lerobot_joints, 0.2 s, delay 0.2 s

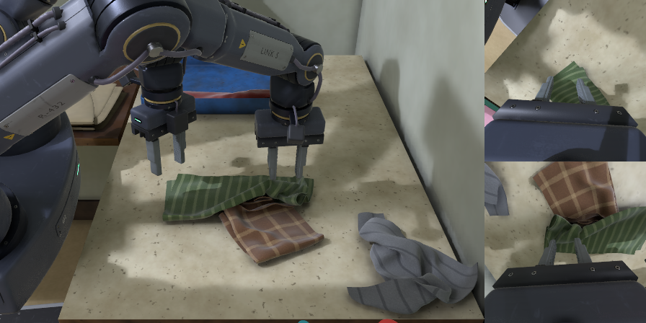R joints -12 60 15 72 -33 59 -49, 557 -11 70, 1 6 -100, -100 2 0, 36. L joints -6 40 25 121 -47 41 20, 347 42 69, -2 -8 -100, 74 67 -7, 46. Torso joints 489. Base. Camera 398 -712 611, 9 80 -59, 99 -11 0
{"right_j1.pos": -11.7, "right_j2.pos": 59.6, "right_j3.pos": 14.6, "right_j4.pos": 72.1, "right_j5.pos": -33.5, "right_j6.pos": 59.4, "right_j7.pos": -49.4, "right_grip.pos": 33, "left_j1.pos": -6.4, "left_j2.pos": 39.8, "left_j3.pos": 24.5, "left_j4.pos": 120.5, "left_j5.pos": -47.0, "left_j6.pos": 41.3, "left_j7.pos": 19.9, "left_grip.pos": 42, "t1.pos": 489.0, "forward.pos": 0.0, "left.pos": 0.0, "turn_left.pos": 0.0}

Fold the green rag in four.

{"right_j1.pos": -10.8, "right_j2.pos": 60.0, "right_j3.pos": 14.8, "right_j4.pos": 73.4, "right_j5.pos": -33.4, "right_j6.pos": 57.3, "right_j7.pos": -49.5, "right_grip.pos": 33, "left_j1.pos": -8.1, "left_j2.pos": 44.2, "left_j3.pos": 25.8, "left_j4.pos": 117.8, "left_j5.pos": -50.8, "left_j6.pos": 44.0, "left_j7.pos": 10.2, "left_grip.pos": 42, "t1.pos": 489.0, "forward.pos": 0.0, "left.pos": 0.0, "turn_left.pos": 0.0}
